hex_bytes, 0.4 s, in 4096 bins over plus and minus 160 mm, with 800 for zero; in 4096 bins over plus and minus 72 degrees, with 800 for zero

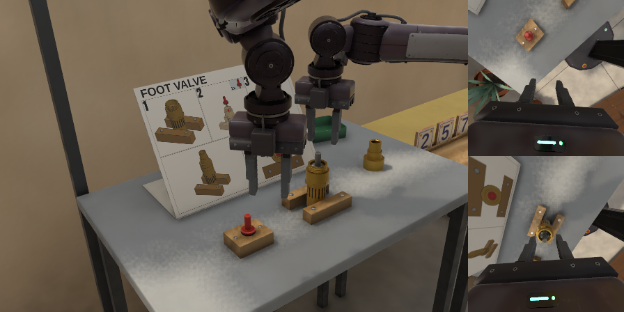R 168 385 869, 0 100 0, 89 0 -46, 40. L 38 363 625, 0 100 0, 96 0 -27, 40. Base. Camera 552, -2 44 90, 100 5 0

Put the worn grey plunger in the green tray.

76C7D27FA800800800A2A7FC7FD801800800800A1F800800800
